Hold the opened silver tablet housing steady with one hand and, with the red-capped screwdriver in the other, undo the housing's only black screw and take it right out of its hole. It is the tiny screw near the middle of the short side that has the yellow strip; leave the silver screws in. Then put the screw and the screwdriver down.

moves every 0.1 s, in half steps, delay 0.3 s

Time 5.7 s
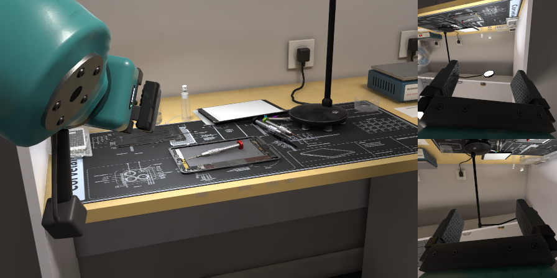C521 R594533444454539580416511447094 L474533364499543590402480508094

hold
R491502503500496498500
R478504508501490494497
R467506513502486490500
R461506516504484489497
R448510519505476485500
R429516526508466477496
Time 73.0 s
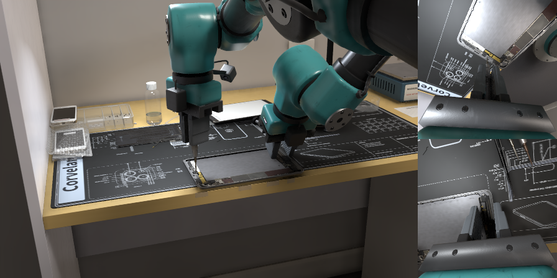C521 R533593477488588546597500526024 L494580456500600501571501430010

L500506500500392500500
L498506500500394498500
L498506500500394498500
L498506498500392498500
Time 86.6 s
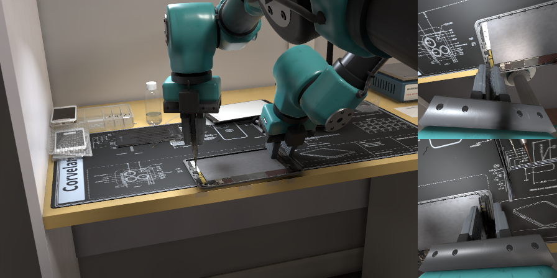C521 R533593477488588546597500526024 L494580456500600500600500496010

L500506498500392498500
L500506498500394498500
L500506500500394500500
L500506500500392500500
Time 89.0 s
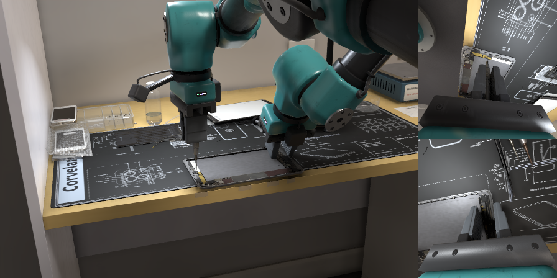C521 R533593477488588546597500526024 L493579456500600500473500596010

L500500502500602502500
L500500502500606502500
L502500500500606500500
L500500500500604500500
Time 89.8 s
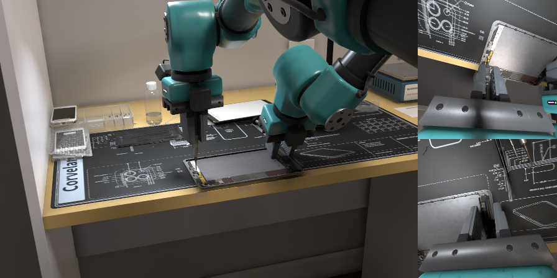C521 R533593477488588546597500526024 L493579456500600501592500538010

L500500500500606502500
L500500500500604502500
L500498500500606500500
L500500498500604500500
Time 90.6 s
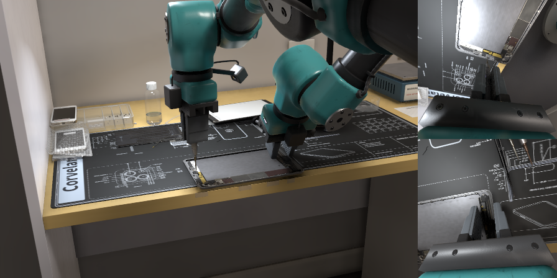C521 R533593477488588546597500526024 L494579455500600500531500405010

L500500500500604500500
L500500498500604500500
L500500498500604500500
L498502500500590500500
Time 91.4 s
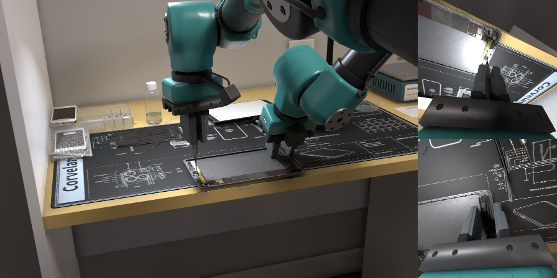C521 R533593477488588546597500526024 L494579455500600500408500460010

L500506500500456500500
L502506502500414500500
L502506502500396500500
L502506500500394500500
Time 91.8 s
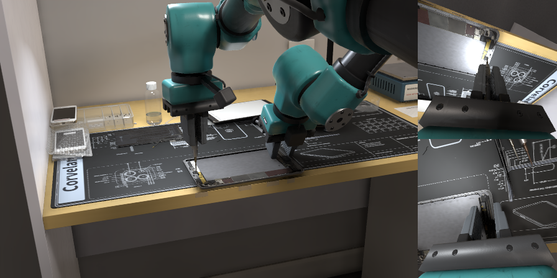C521 R533593477488588546597500526024 L494580455500600500409500460010

L500506500500394500500
L500506500500394500500
L500506500500392500500
L500506500500396500500
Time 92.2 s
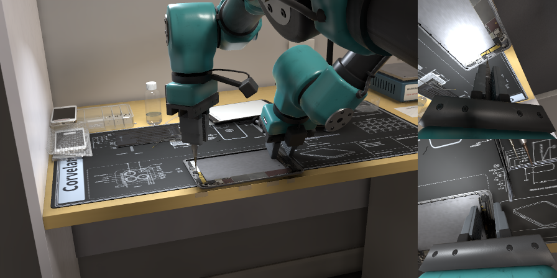C521 R533593477488588546597500526024 L494580455500600500460500408010

L500506500500396500500
L500506500500394500500
L500506500500394500500
L500506500500392500500
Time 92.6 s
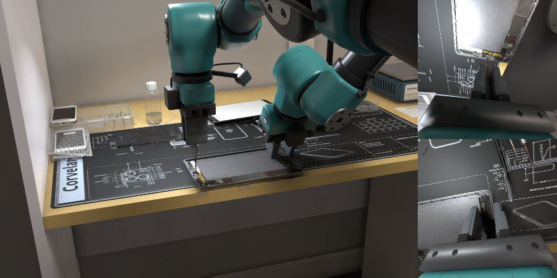C521 R533593477488588546597500526024 L494580456500600500537500407010

L500506500500396500500
L500506500500396500500
L500506500500394498500
L500506500500394498500
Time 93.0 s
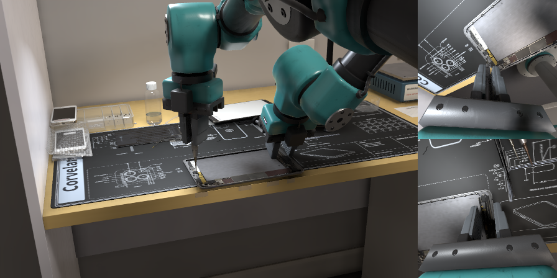C521 R533593477488588546597500526024 L494580456500600500591500459010

L500506500500394500500
L500506500500392500500
L500506500500394498500
L500506500500392498500
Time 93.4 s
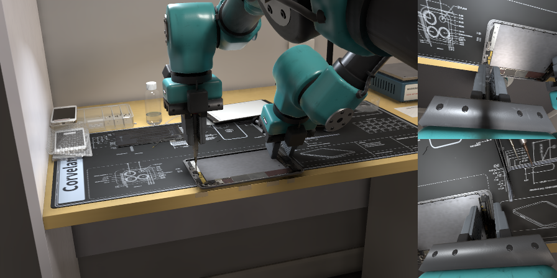C521 R533593477488588546597500526024 L493580456500600500594500535010

L500506498500394500500
L500506498500394500500
L500506500500396500500
L500506500500394500500
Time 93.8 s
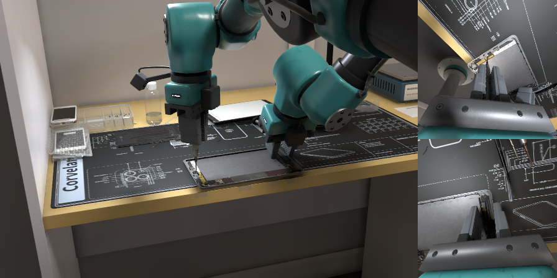C521 R533593477488588546597500526024 L493580456500600500542500591010

L500506498500394500500
L500506498502394500500
L500506498500394500500
L500506500500394500500
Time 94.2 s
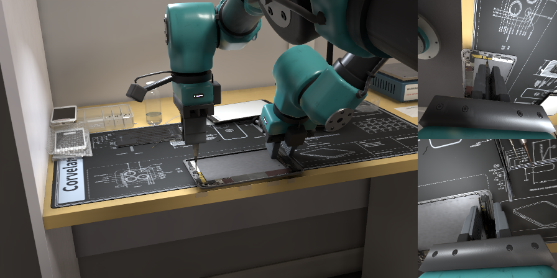C521 R533593477488588546597500526024 L493580456500600500467500594010

L502506500500394500500
L502504500500404500500
L500498500500442500500
L500494500500488500500
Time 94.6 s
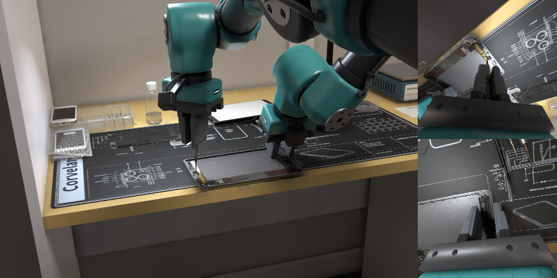C521 R533593477488588546597500526024 L493580455500600500410500544010

L500494500500542500500
L500498500500582500500
L500500500500602500500
L500500500500604500500
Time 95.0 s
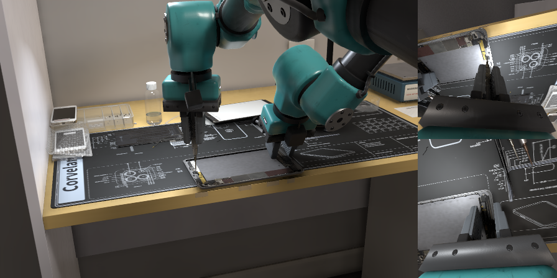C521 R533593477488588546597500526024 L493579455500600500401500517010

L500500500500604500500
L500498500500604500500
L500498502500604500500
L500500502500602500500
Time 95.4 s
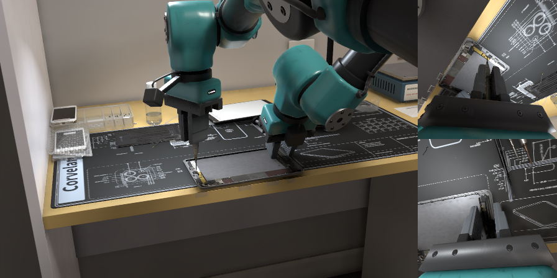C521 R533593477488588546597500526024 L493579455500600500439500579010

L500502500500604500500
L500500500500602500500
L500500500500604500500
L500500500500604502500
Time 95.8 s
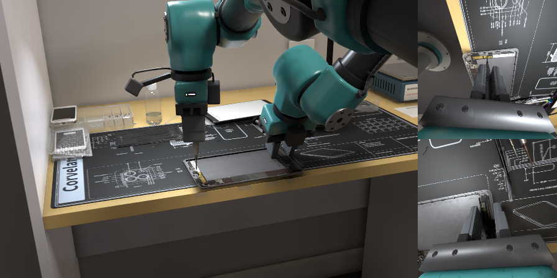C521 R533593477488588546597500526024 L493579456500600500512500599010

L500500500500602502500
L502498502498602500500
L502500502498602500500
L500500500500604500500
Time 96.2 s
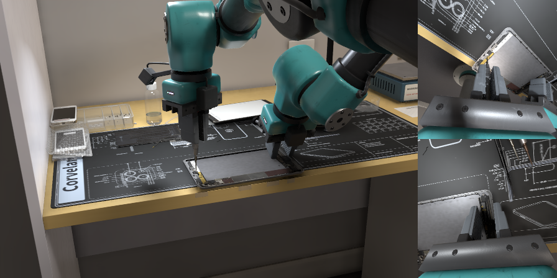C521 R533593477488588546597500526024 L493579456500600500578500562010

L500500500500606500500
L500500500500602500500
L502500500500602500500
L500498498500602500500
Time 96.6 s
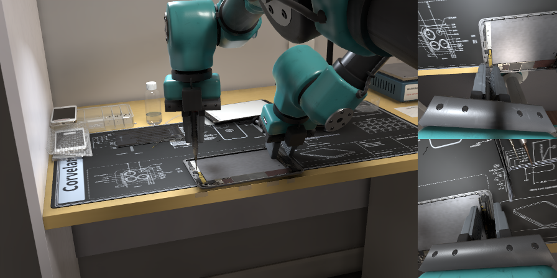C521 R533593477488588546597500526024 L494579456500600500599500490010

L500500498500604500500
L500500500500602500500
L500500500500602500500
L500500500500606500500
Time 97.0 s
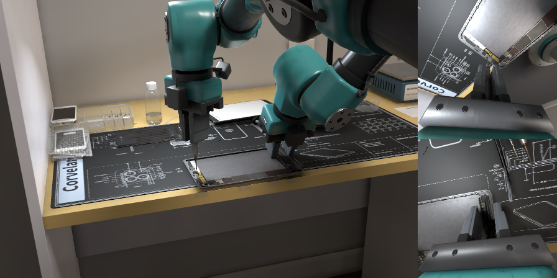C521 R533593477488588546597500526024 L494579456500600500564500423010

L500500498500604500500
L500500498500602500500
L500500500500604500500
L500500500500604500500
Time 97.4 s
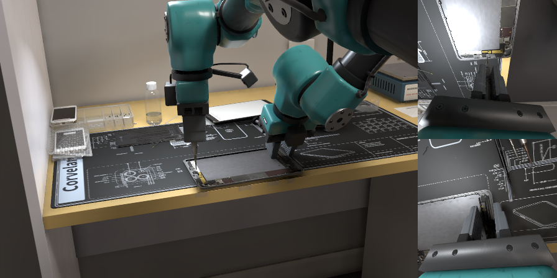C521 R533593477488588546597500526024 L494579456500600500492500400010

L498500500500604500500
L498500500500592500500
L500508500500554500500
L500510500
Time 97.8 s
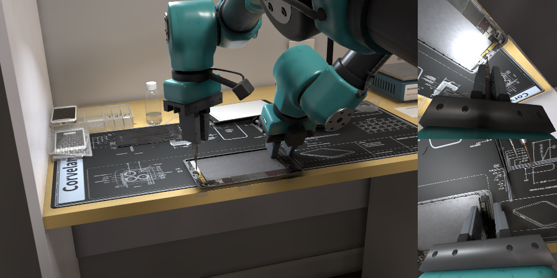C521 R533593477488588546597500526024 L494579455500600500425500434010

L500508500
hold
hold
L500506500500456500500
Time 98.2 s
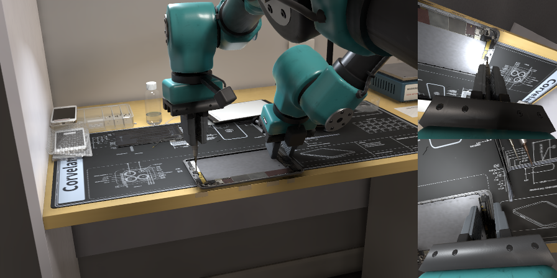C521 R533593477488588546597500526024 L494580455500600500407500463010

L500506500500414500500
L500506500500398500500
L500506500500394500500
L500506500500392500500
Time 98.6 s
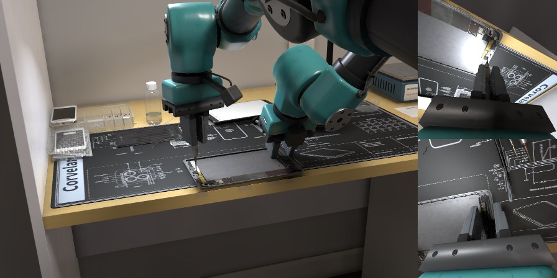C521 R533593477488588546597500526024 L494580455500600500417500444010

L502506500500394500500
L502506500500394500500
L500506500500396500500
L500506500500394500500
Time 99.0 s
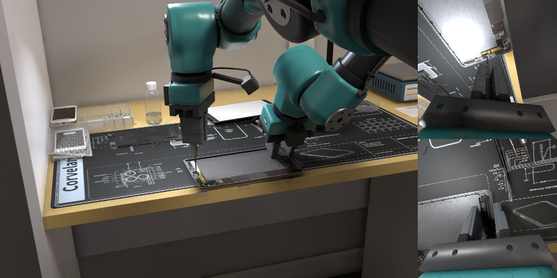C521 R533593477488588546597500526024 L494580455500600500480500402010

L500506500500394500500
L500506500500394500500
L500506500500396498500
L500506500500394498500
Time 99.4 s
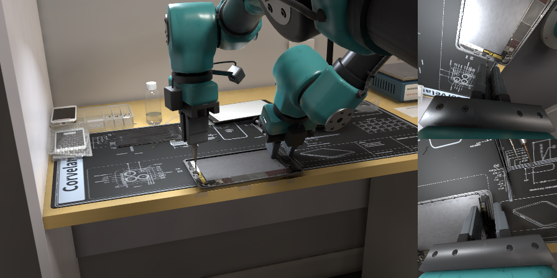C521 R533593477488588546597500526024 L494580456500600500554500416010

L500506500500394500500
L500506500500394500500
L500506500500394500500
L500506500500394498500
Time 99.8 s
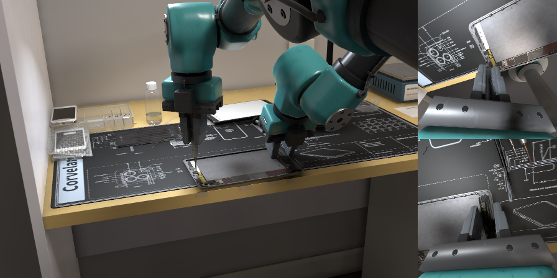C521 R533593477488588546597500526024 L494580456500600500598500478010

L500506500500394498500
L500506498500396500500
L500506498500396500500
L500506498500392500500
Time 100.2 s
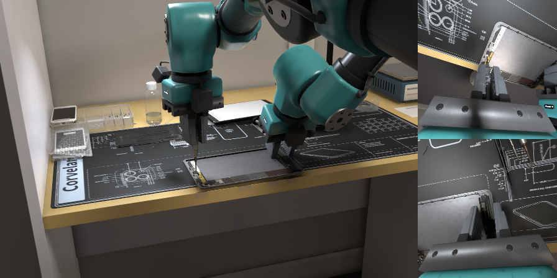C521 R533593477488588546597500526024 L493580456500600500585500553010

L500506500500392498500
L500506500500396498500
L500506500500394500500
L500506498500396500500
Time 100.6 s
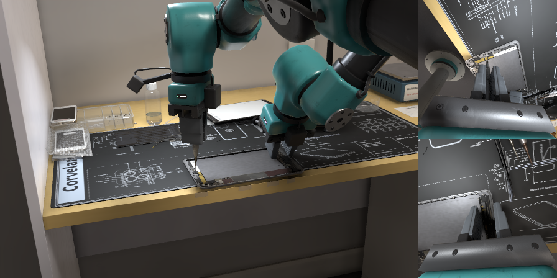C521 R533593477488588546597500526024 L493580456500600500524500597010

L502506498500394500500
L502506498500394500500
L502506500500396500500
L500506500500396498500
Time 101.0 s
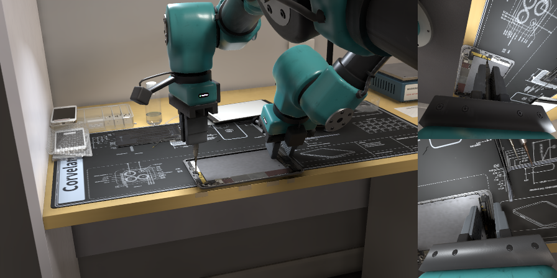C521 R533593477488588546597500526024 L493580455500600500449500586010

L500504500500404500500
L500498500500442500500
L500494500500488500500
L500494500500546500500
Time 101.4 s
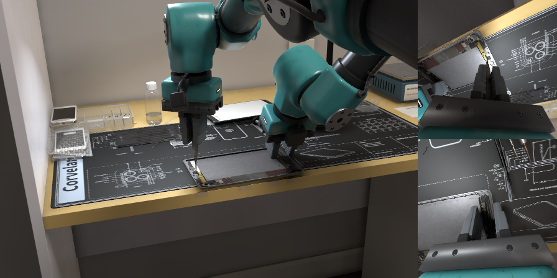C521 R533593477488588546597500526024 L493580455500600500404500527010

L500496500500586500500
L500498500500604500500
L500500500500606500500
L500500500500610500500
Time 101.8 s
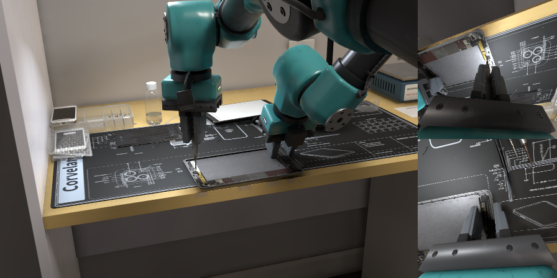C521 R533593477488588546597500526024 L493579455500600500406500534010

L500500500500608500500
L500500502500610500500
L500502502500598500500
L500506500500558500500
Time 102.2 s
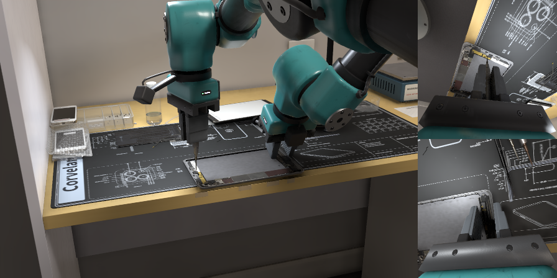C521 R533593477488588546597500526024 L493579455500600500459500591010

L500510500500508500500
L500508500500454500500
L500504500500412500500
L500504498500394500500
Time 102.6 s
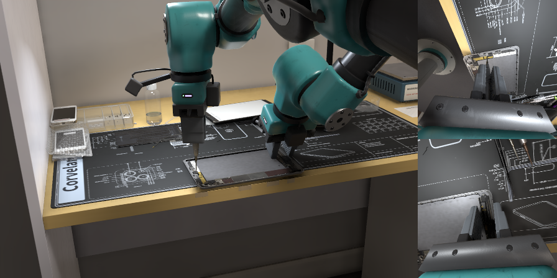C521 R533593477488588546597500526024 L493580455500600500513500599010

L500504498500392500500
L500506500500392500500
L500504500500388500500
L500504498500390500500
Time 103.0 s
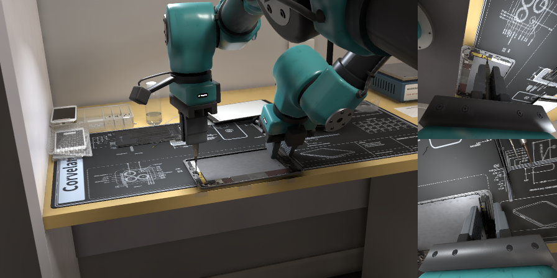C521 R533593477488588546597500526024 L493580455500600500453500588010

L502504498500402500500
L502498500500438500500
L500494500
L500490500
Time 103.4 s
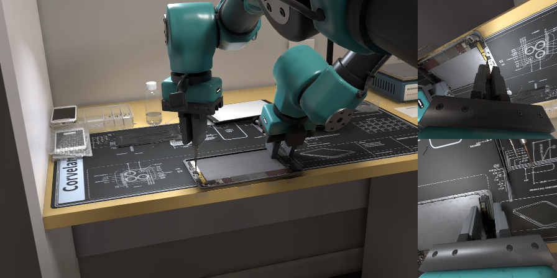C521 R533593477488588546597500526024 L493580455500600500404500527010

L500492500
hold
L500498500
hold
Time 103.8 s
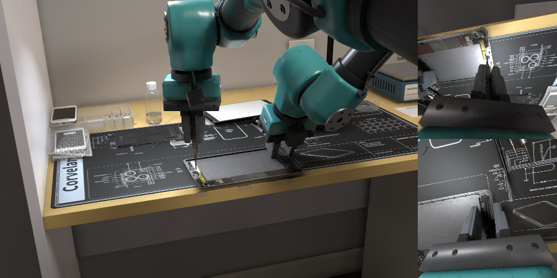C521 R533593477488588546597500526024 L494578455500600500401500510010

hold
R500500500502500500513
hold
R500500500500500500500
hold
L498494500
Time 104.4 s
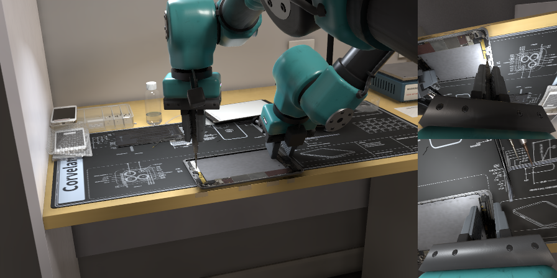C521 R533593477487587547597500526025 L494578455500600500401500510010

L499468496
L500446490500504498500
L501444480501518494500
R500494500 L501460472504534489500
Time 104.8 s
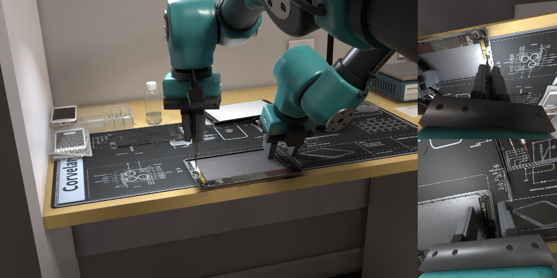C521 R533593477487588547597500526037 L494578455500600500401500510010

R500468500 L504476464509552481500
R497444504500498498500 L509490459514562478500
R491438517500486488500 L512492453520568477500
R481452525500474476494 L513490449524568480500
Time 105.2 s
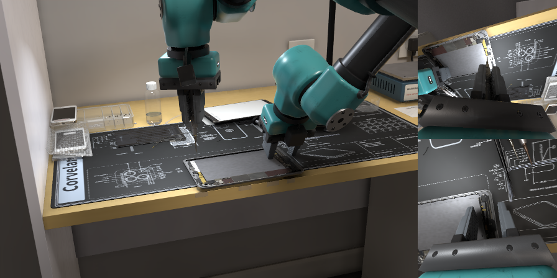C521 R533593477487588547597500526037 L494567451504600502403504523010

R470474521497464471500 L510490451525562484500
R467494515493458470500 L512490453525556486500
R461504505489452472496 L514488454526554488500
R457506493486450477500 L515486450530552489500
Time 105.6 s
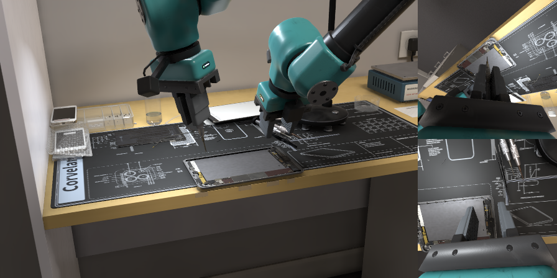C521 R531581479490588546593492536037 L496565441522597509426511567010

R450506481483446481496 L515484446534554492500
R446506470480440486500 L518480440539554495500
R440508461479436494496 L519478436543554497500
R435504454482436501500 L520478430546554502500
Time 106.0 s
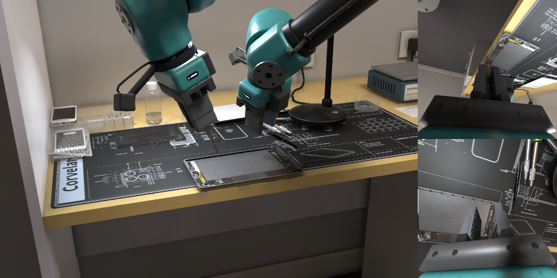C521 R523581480494593535573480566027 L499563431536592517459499591010

R432502450483434505497 L521478426550554506500
R429496443484434511500 L523476423551552511500
R431496443485436516500 L523476423550548515500
R433500444489440518500 L523478427548542516500
